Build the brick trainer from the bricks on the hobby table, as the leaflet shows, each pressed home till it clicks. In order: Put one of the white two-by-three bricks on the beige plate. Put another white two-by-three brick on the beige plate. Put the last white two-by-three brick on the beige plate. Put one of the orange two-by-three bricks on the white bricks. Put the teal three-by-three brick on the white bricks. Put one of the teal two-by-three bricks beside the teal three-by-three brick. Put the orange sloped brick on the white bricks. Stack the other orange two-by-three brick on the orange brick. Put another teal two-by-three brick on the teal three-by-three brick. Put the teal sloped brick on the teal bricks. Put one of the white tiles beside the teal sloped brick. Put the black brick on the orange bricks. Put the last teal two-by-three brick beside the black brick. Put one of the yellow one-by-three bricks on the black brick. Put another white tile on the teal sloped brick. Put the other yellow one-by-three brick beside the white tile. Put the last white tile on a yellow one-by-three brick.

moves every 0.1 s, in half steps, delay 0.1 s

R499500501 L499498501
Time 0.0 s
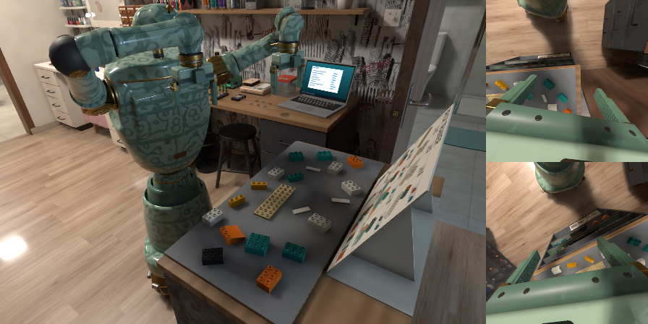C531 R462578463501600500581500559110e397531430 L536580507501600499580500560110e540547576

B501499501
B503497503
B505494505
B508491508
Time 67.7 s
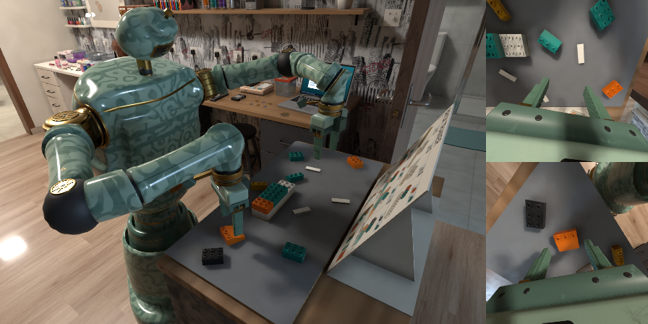C531 R488622383500600500457500590065e426576346 L559609443500600500570500571066e537558512

L540508526501462497500
L541508528501462497500
L541508528499462498500
L540510526500462500500
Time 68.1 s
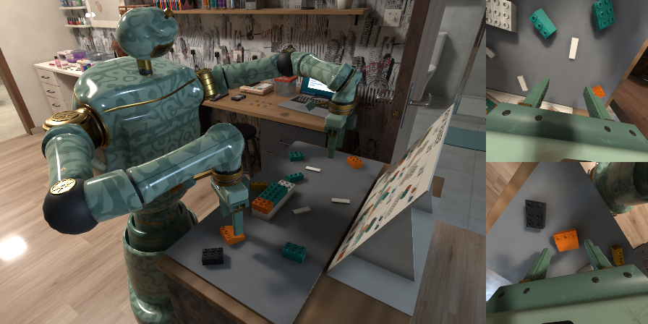C531 R488622383500600500457500590065e426576346 L568611449500600500544500590066e537559514

L540512526500462500500
L540512526499462498500
L538512527499462498500
L538514527500460500500
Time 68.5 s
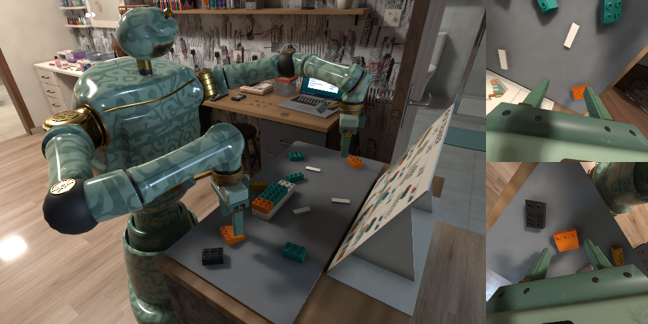C531 R488622383500600500457500590065e426576346 L576614454500600500521500598066e537560515

L537516525500460500500
L537518525501462497500
L537520525501464497500
L534526522499470498500
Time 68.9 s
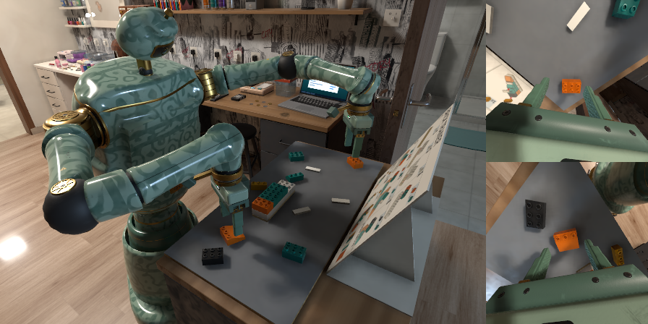C531 R488622383500600500457500590065e426576346 L585618459500600500489500599066e538562514

L528528518500478500500
L516518512
hold
L500498500499500498500
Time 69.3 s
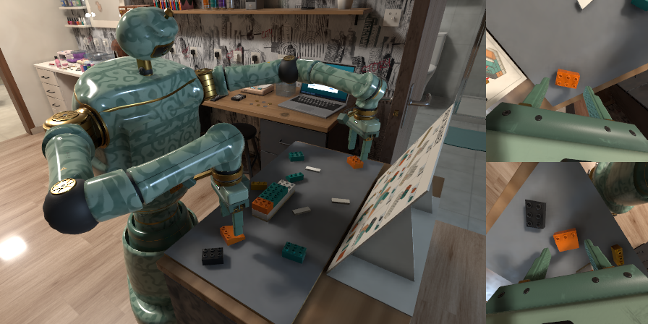C531 R488622383500600500457500590065e426576346 L589622462499600500479500598066e538565513

hold
hold
R499520503 L498500501
R498538501501500502500
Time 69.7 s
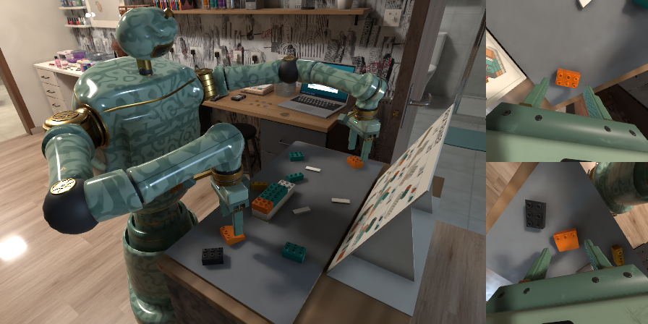C531 R488622383500600500457500590065e426577346 L589622462500600500479500598066e538564513

R498542501
R498532501
R498518501
R498508501
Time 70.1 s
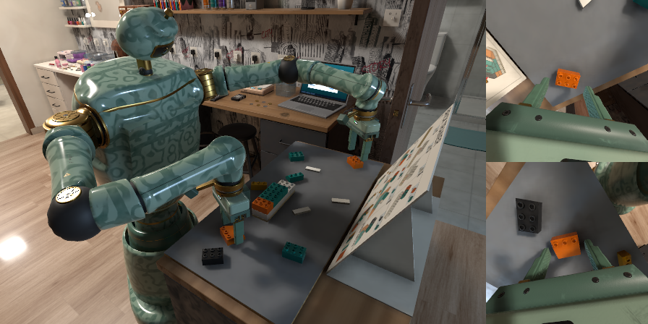C531 R488631383499600500457500590065e426581347 L589622462500600500479500598066e538565513

R500502500
hold
R500498500500500500460
R498498501500500500460
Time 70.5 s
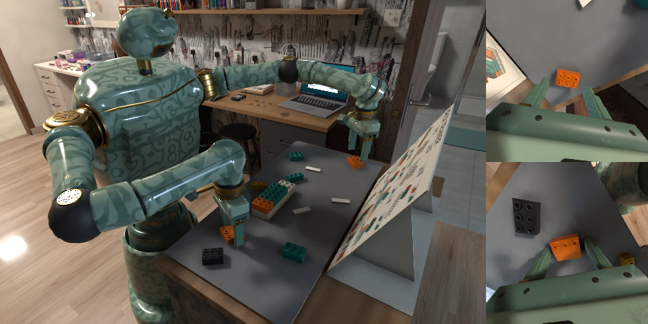C531 R488631383499600500457500590065e426581347 L589622462500600500479500598066e538564513

R498498501499500498460
R498500501499500498490
R500496500500500500490
R502476504500498500490
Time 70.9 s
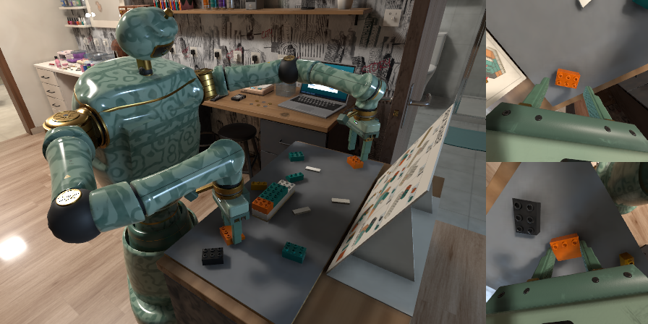C531 R488631383500600500457500590046e426581346 L589622462500600500479500598066e538565513

R506452508500496500500
R517430523500490500500
R532422536500484500500
R545426552500480500500
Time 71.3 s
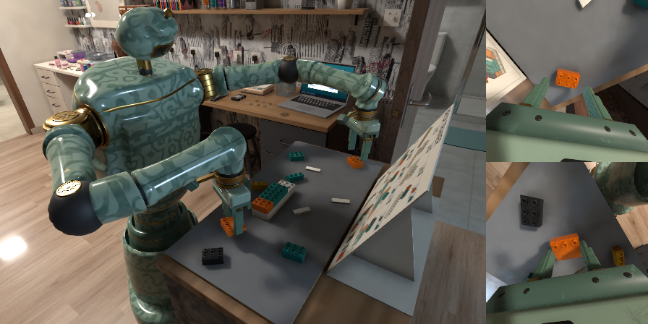C531 R491620386500600500452500588046e431573349 L589622462500600500479500598066e538564513

R552434562500478500500
R557446569500478500500
R561456573500478500500
R565468576502478499500
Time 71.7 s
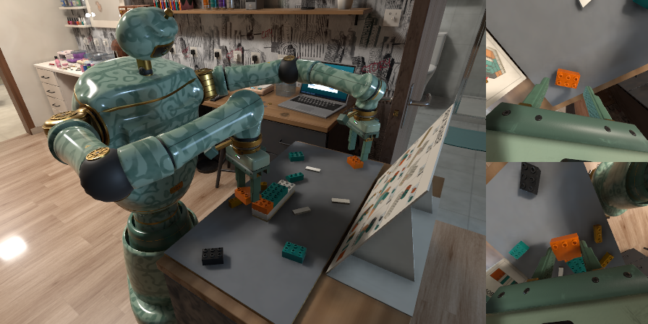C531 R502608399499600500439500580046e445564361 L589622462500600500479500598066e538564513

R566478580501478497500
R566494580501480497500
R566508578499480498500
R561532573499480498500
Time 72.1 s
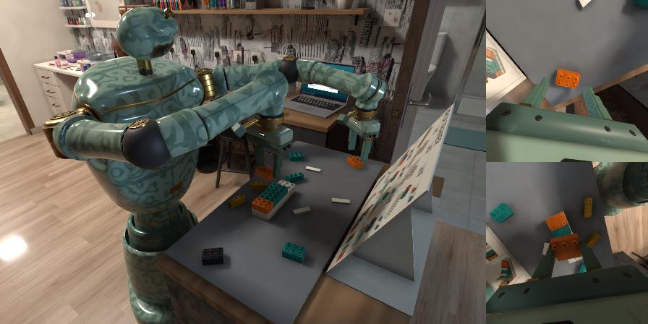C531 R517605418499600500427499568046e457561379 L589622462500600500479500598066e538564513

R555554563501480497500
R537572543501482497500
R520576524501486497500
R506556508
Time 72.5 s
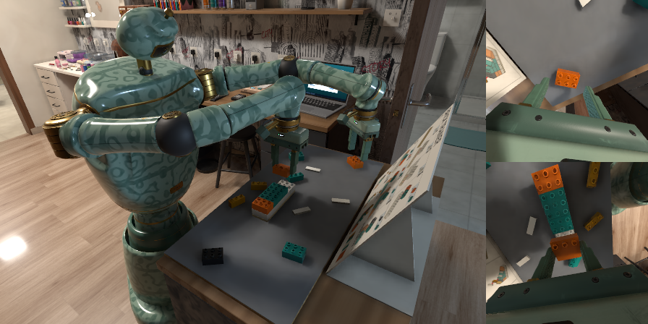C531 R526618427499600500419499558046e464568391 L589622462500600500479500598066e538565513

R501528502
R499508498499500498500
hold
hold
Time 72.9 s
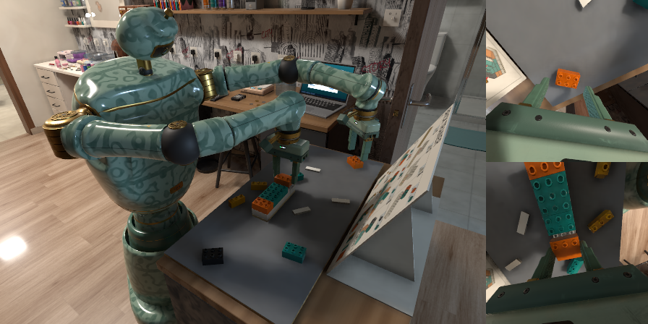C531 R526622428500600500418500557046e464571390 L589622462500600500479500598066e538564513

hold
R498500501
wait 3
R496504495
R494510492498502501500
R494510492
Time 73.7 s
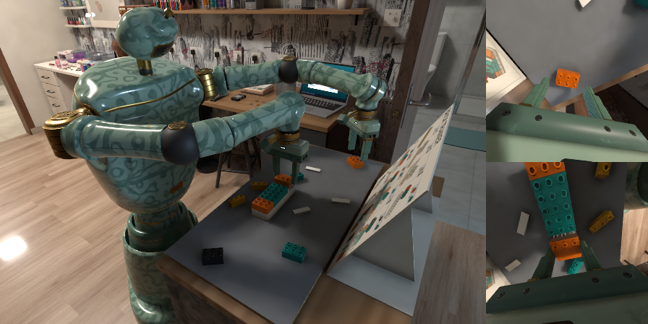C531 R526623427500600500418500558046e463571389 L589622462500600500479500598066e538565513

R496506495
R495502498
R496500500
R499500498
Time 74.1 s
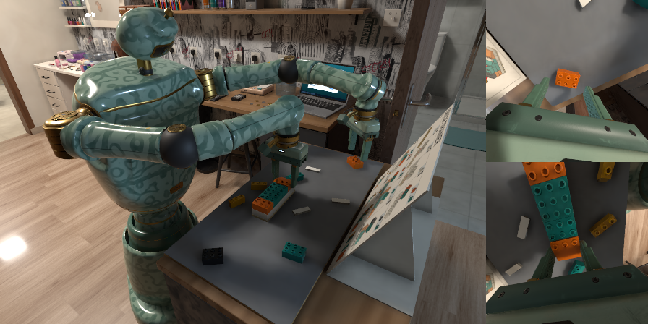C531 R525624426500600499419500558046e463572388 L589622462500600500479500598066e538564513

R504504498
R502514499
R500526500
R500528500
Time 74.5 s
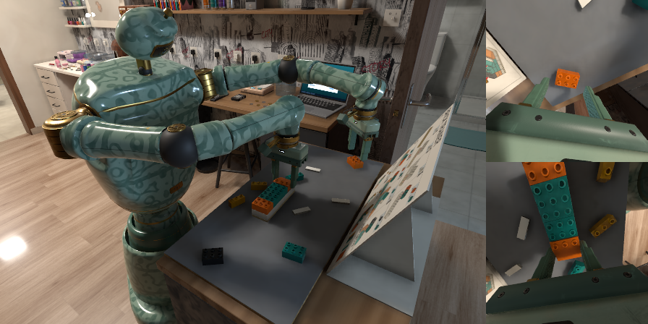C531 R525624426500600499419500558046e463572389 L589622462500600500479500598066e538564513

L502500499
hold
hold
R500510500 L499520498500498500500
R500500500500500500515 L497538497
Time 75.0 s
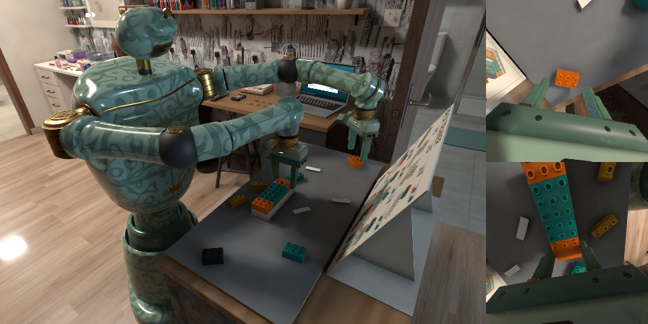C531 R525625426500600499419500558046e463572389 L589622462500600500479500598066e538565513

R498498501 L497542499
L496530502
L496516502
R500494500 L498508501500500500460
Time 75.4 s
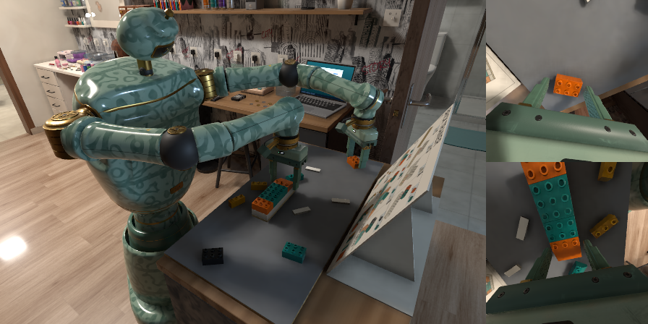C531 R525625426500600499419500558061e463572388 L588630462500600500478500598066e538568514

R500474491500494500500 L500502500500498500460
R497454477500488500500 L500500500500498500460
R491444449500478500500 L498498501500500500490
R486448421500470500504 L497496499500502500490
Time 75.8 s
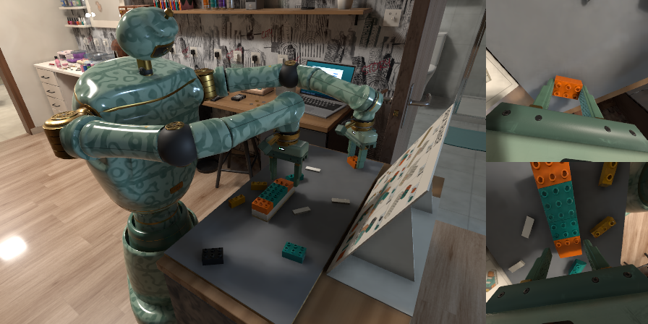C531 R525618423500600499415501553061e461567385 L588631462500600500478500597046e538569513

R486458399500464500500e466476439 L494476496500504500490
R483472394501462502500 L490456491500510500500
R482486392501462502500 L478450486500522500500
R481492388500462500500 L469456479500534500500
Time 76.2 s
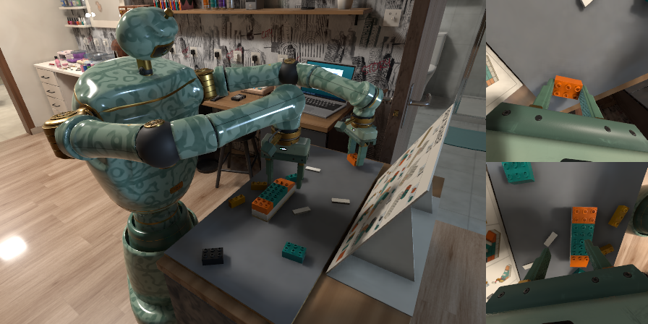C531 R522611402500600500404500530065e454563373 L587625461500600500483500599046e538565514

R483498387500462500500 L462466473500538500500
R483504389500464500500 L458470470500538500500
R483510389500464500500 L457476469501540502500
R482514392500462500500 L456478469501540502500
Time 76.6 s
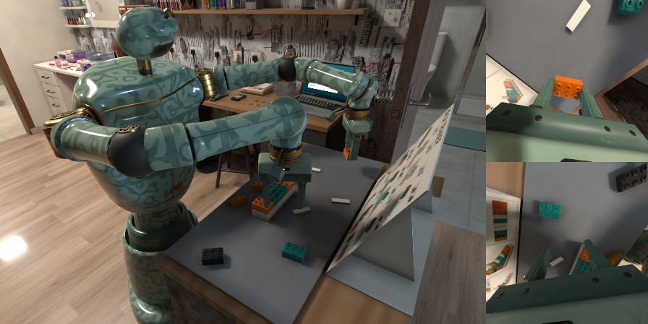C531 R518611379500600500400500503065e446562363 L579618455501600500510500599046e538562514

R482518392500462500500 L455482468501538502500
R483524398500464500500 L455482468500538500500
R487532418500472500500 L454486466500540500500
R490534443498482501500 L452488467500540500500
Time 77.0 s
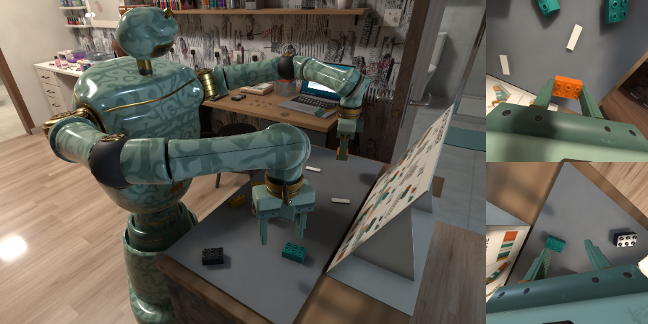C531 R515616357500600501403500477065e442564358 L570614448501600500538500592046e537561512

R496522471 L452490467499538503500
L452488467499538503500
L452490467501540502500
L452492467500540500500
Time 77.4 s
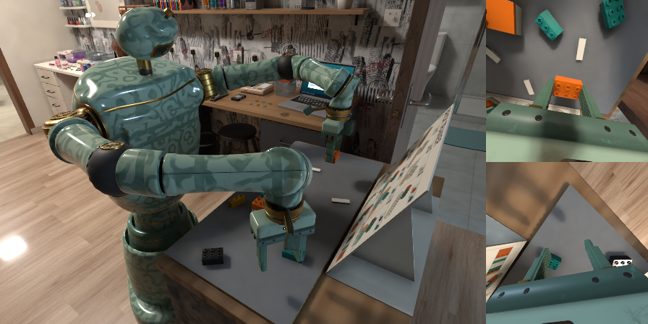C531 R514620351500600500404500472065e442565358 L560612441500600500563500578046e537561509

R498498501 L454494466500538500500
L454492466500538500500
L452492467500540500500
L452494467498540501500
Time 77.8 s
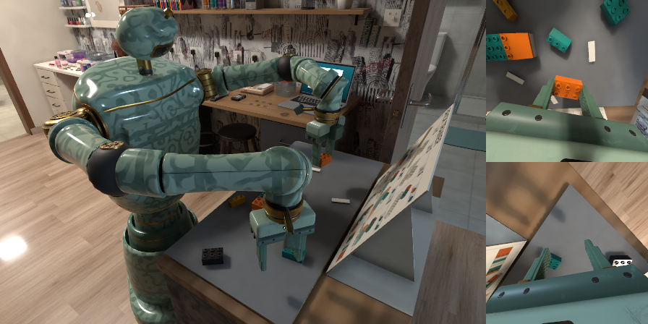C531 R514619351500600500404500472065e442565358 L551611434500600500582500557046e537561504

L452496467498538501500
L452496467501538502500
L452496467501540502500
L452498467500538500500
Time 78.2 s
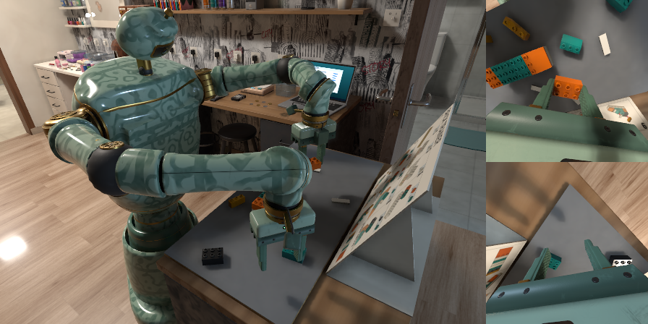C531 R514619351500600500404500472065e442565358 L541610426500600500595500531046e536561497

L452498467500538500500
L452498467500538500500
L452500467498540501500
L452500467498540501500
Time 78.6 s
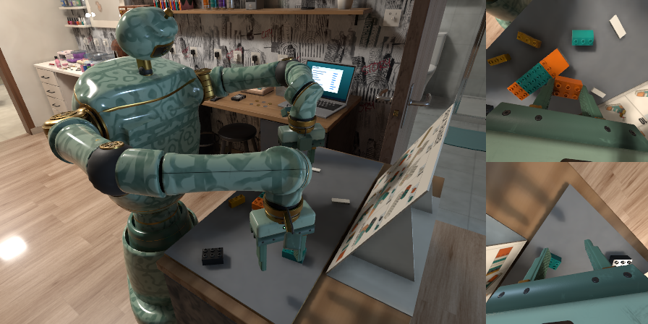C531 R514619351500600500404500472065e442565358 L531610419500600500600500504046e534562490

L452502467500540500500
L452502467500538500500
L454502466500538500500
L454504466498540501500
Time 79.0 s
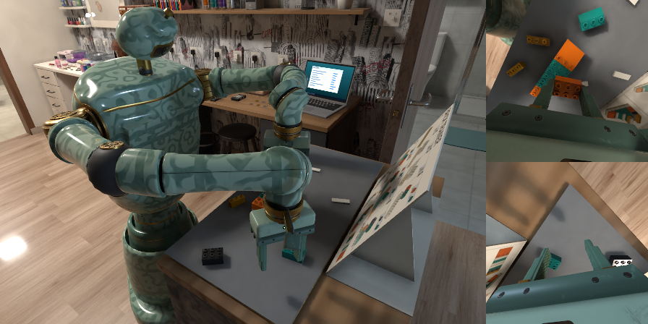C531 R514619351500600500404500472065e442565358 L522611412500600500597500475046e531564482

L452506467498540501500
L453510468499538498500
L455518468499532498500
L458524470500526500500
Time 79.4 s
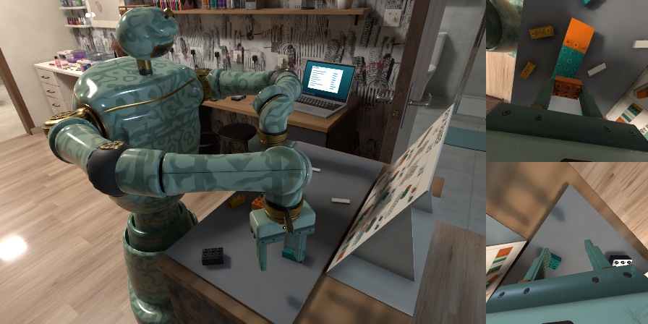C531 R514619351500600500404500472065e442565358 L512613405500600500586500449046e527567474

L472520482498514501500
L489514494
hold
L499502503500500500500
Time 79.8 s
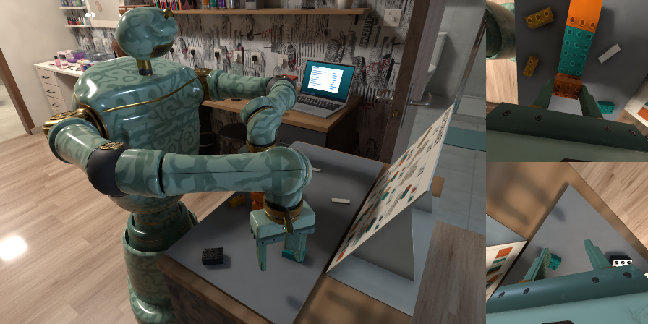C531 R514619351500600500404500472065e442565358 L508617402500600500581500442046e526570471

hold
hold
hold
L500504500
L500510500502498499500
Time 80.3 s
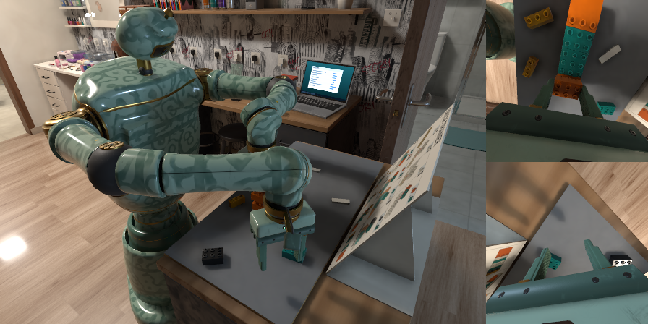C531 R514619351500600500404500472065e442565358 L508617402500600500581500442046e526570471

L501510502
L499506503
L497502503
L495502502
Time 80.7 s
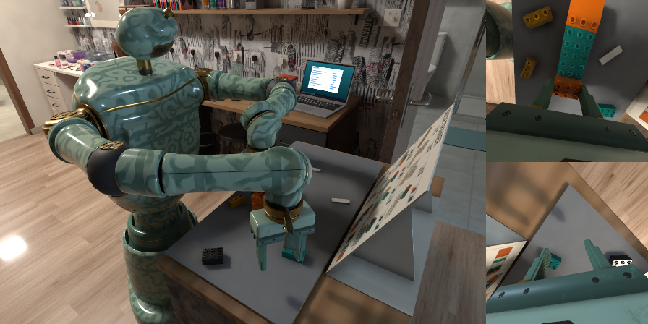C531 R514619351500600500404500472065e442565358 L508619402501600500582499443046e526571471

L496502500
L497502497
L499502498
L502502499
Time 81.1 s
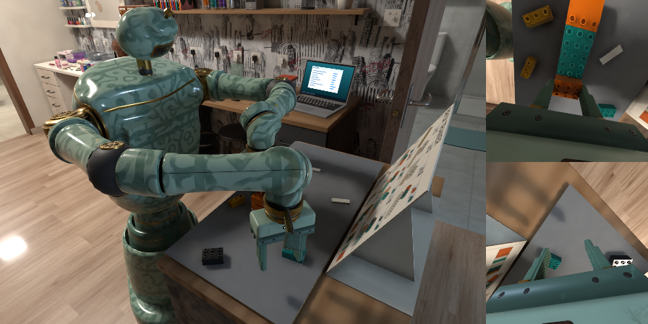C531 R514619351500600500404500472065e442565358 L508619402500600501582500443046e525571471

L501512502
L499524503
L499524503
hold
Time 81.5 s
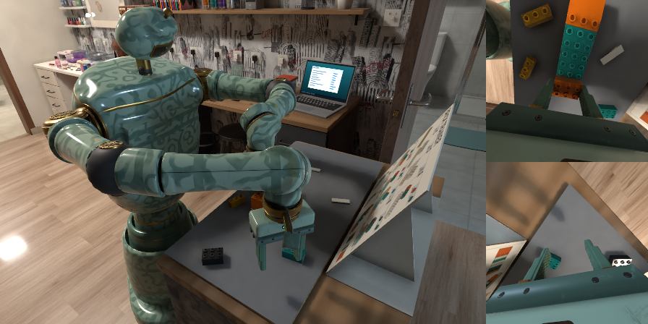C531 R514619351500600500404500472065e442565358 L508620402500600499582499443046e526572471

hold
hold
L499510503
L499500503500500500515
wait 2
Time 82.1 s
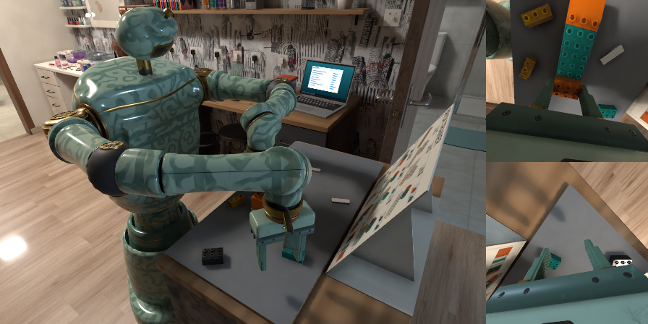C531 R514620351500600500404500472065e442566358 L508620402500600499582499443061e526572471

L498496501
L499492503
L506476513500496500500
L514460531500492500500
